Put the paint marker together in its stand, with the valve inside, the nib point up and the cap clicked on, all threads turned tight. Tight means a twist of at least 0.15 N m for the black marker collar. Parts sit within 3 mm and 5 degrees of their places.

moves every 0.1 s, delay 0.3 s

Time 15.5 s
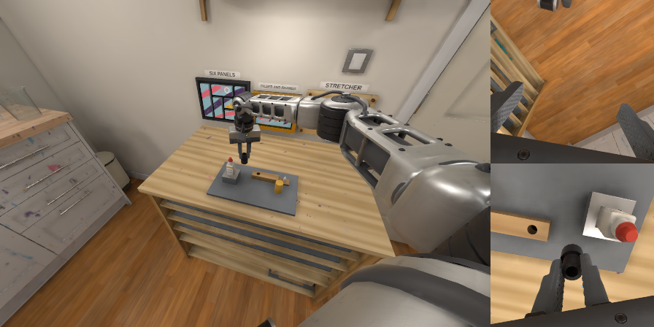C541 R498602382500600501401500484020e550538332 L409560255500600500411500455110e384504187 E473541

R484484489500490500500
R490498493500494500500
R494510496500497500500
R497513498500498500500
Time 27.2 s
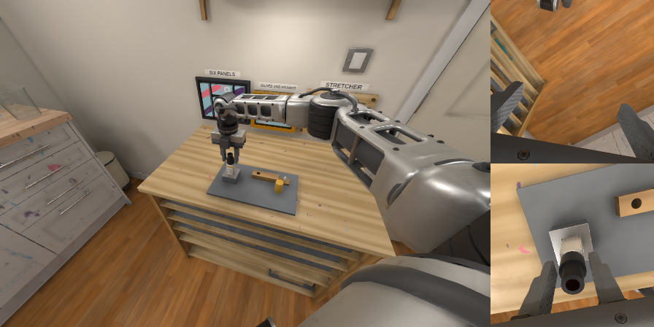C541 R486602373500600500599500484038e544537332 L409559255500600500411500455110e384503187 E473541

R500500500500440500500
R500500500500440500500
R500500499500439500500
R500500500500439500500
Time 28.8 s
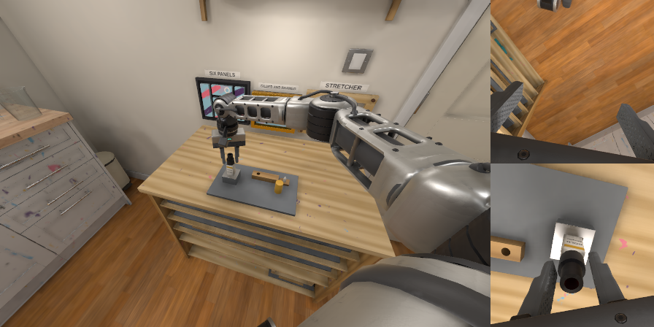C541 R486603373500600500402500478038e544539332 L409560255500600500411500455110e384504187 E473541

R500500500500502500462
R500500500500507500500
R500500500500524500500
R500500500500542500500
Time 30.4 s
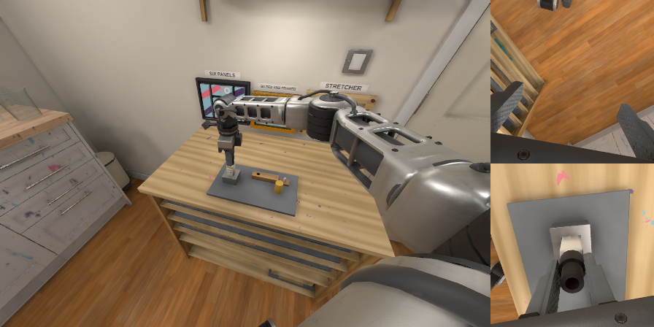C541 R486604373500600500527500596028e544538332 L409560255500600500411500455110e384504187 E473541

R500500500500557501500
R499500500500556500500e500496500
R499500501500556500500
R499500501501557500500
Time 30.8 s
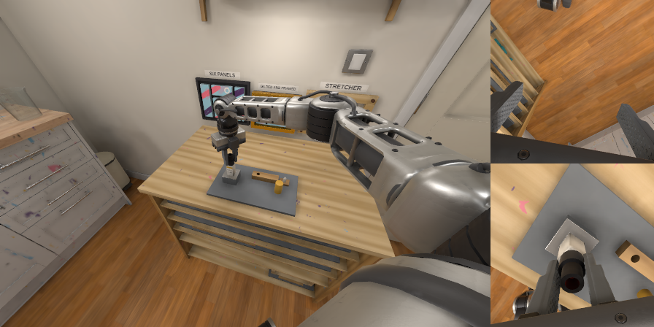C541 R486604373500600500589500545028e544539332 L409560255500600500411500455110e384504187 E473541

R500500500501557500500
R500500500501556500500
R500500501500556500500
R500500501500557500500
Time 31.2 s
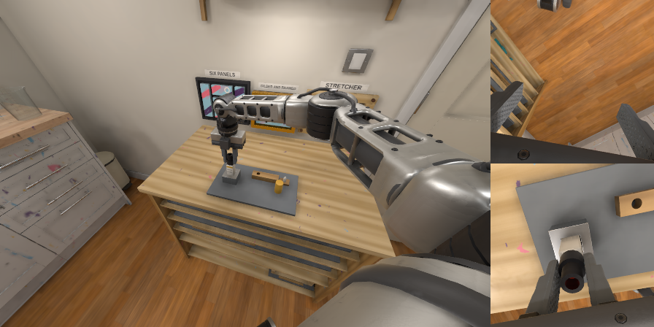C541 R486603373500600500593500464028e543537332 L409559255500600500411500455110e384504187 E473541

R500500501500557500500
R500500500501553500500
R500500500501533500500
R501500500500512500500
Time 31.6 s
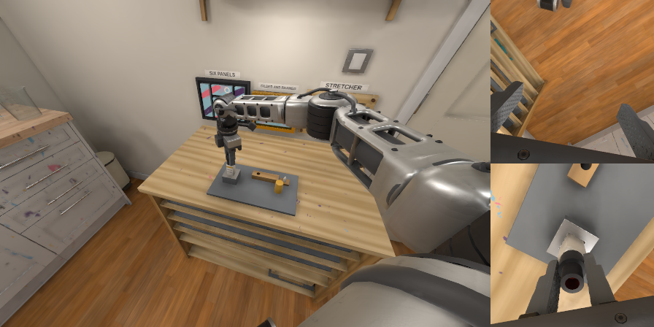C541 R486603373500600500536500407028e543537332 L409559255500600500411500455110e384504187 E473541

R501500501
hold
R500500500501500500511
R500500500501498500500
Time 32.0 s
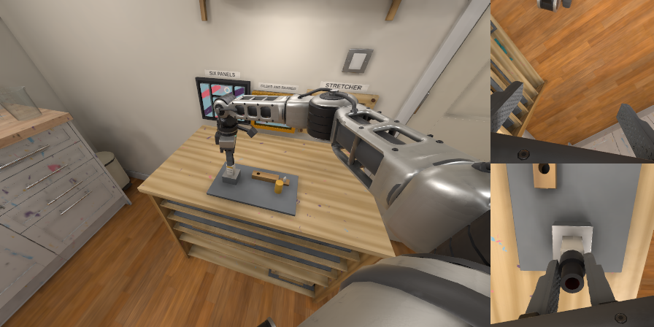C541 R486603373500600500496500400028e544537332 L409559255500600500411500455110e384504187 E473541

R500500500500493500500
R500500500500475500500
R500500500500455500500
R500500500500444500500
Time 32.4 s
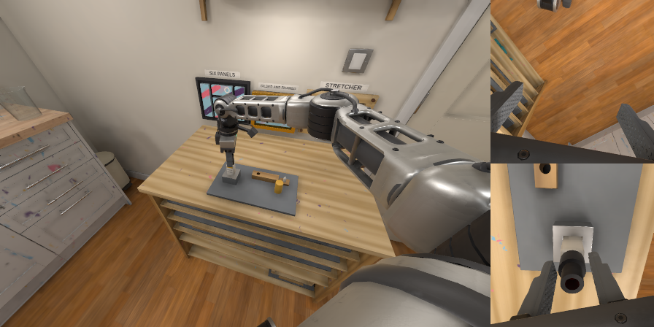C541 R486603373499600500497500400039e544537332 L409559255500600500411500455110e384504187 E473541

R500500500500441500500
R499500500501440500500
R500500500501439500500
R500500500500439500500
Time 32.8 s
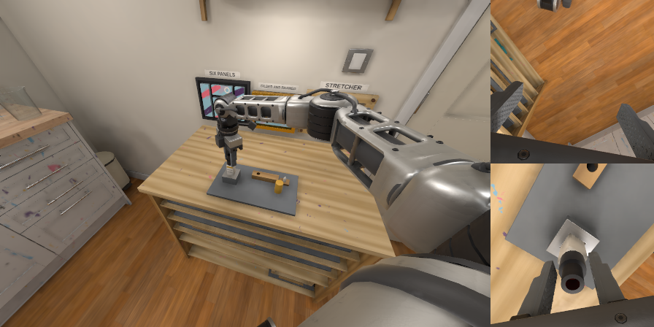C541 R486603373500600500561500420039e544538332 L409559255500600500411500455110e384504187 E473541

R500500500500440500500
R500500500500440500500
R500500500500439500500
R500500500500439500500
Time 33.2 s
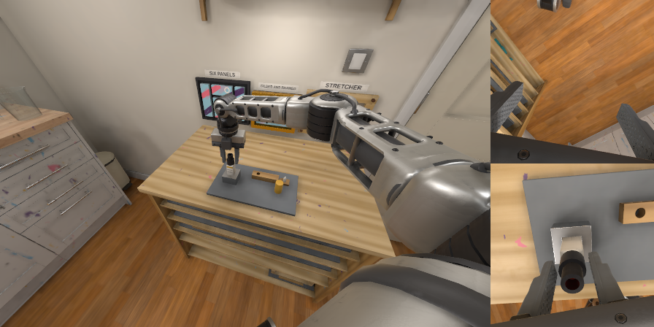C541 R486603373500600500600500498039e544538332 L409559255500600500411500455110e384504187 E473541

R500500500500440500500
R500500500500440500500
R500500500500439500500e500497500
R500500500500439500500
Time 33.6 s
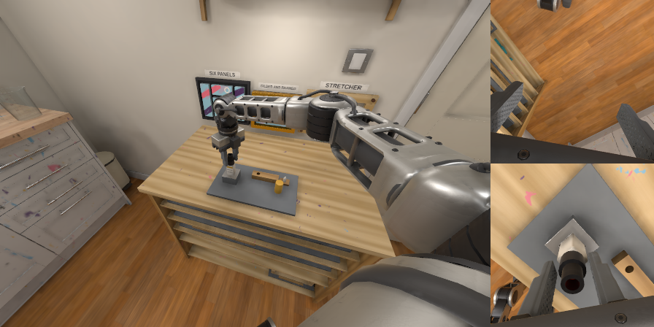C541 R486603373500600500564500577039e544538332 L409559255500600500411500455110e384504187 E473541

R500500500500440501500
R500500500500440501500
R500500500500439500500
R500500500500439500500
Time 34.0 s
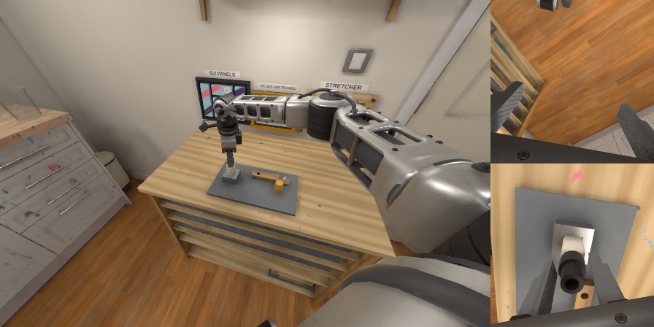C541 R486603373500600500480500598039e544538332 L409559255500600500411500455110e384504187 E473541

R500500500500440500500
R500500501500440500500
R500500500500444500500
R500500500500464500500
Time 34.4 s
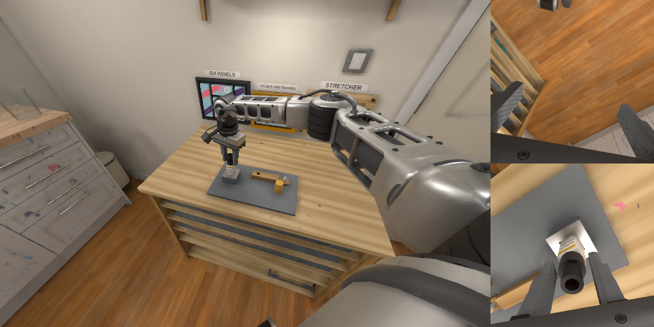C541 R486603373500600500411500546039e544538332 L409559255500600500411500455110e384504187 E473541

R500500500
R500500500500498500500
hold
R500500500500500500462
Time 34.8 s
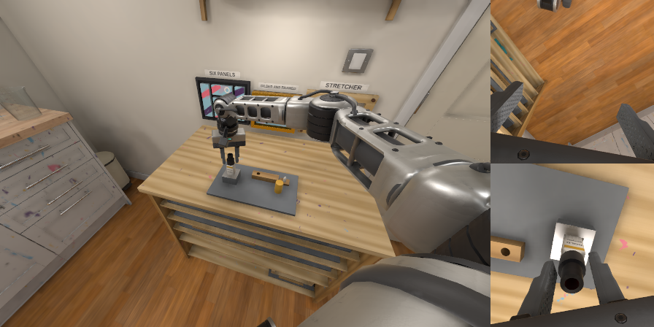C541 R486603373500600500401500483039e544538332 L409559255500600500411500455110e384504187 E473541

R500500500500502500500
R500500500500507500500
R500500500500524500500
R500500500500541500500
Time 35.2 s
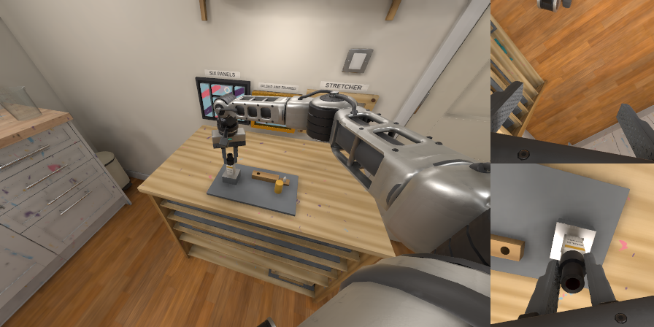C541 R486603373500600500402500483028e544538332 L409559255500600500411500455110e384504187 E473541

R500500500500551500500
R500500500500554500500
R500500500500555500500e498496501
R500500500500556500500
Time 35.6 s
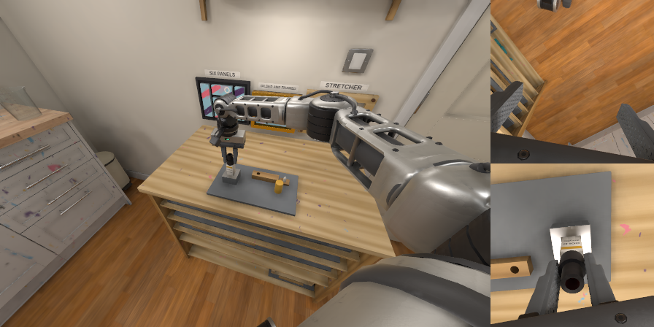C541 R486603373500600500401500516028e544539332 L409559255500600500411500455110e384504187 E473541

R500500500500556500500
R500500500500555500500
R500500500500555500500
R500500500500556500500
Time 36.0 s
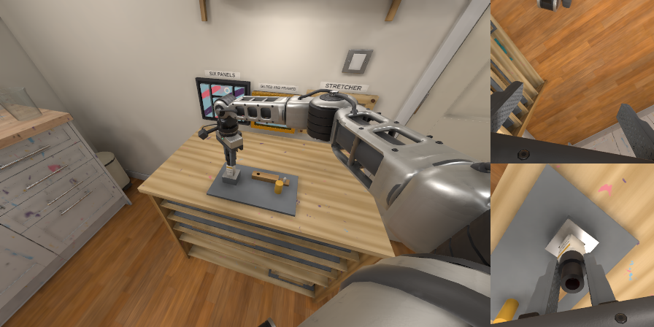C541 R486604373500600500452500588028e544538332 L409560255500600500411500455110e384504187 E473541

R500500500500556500500
R500500500500555500500
R500500500500555500500
R500500500500555500500
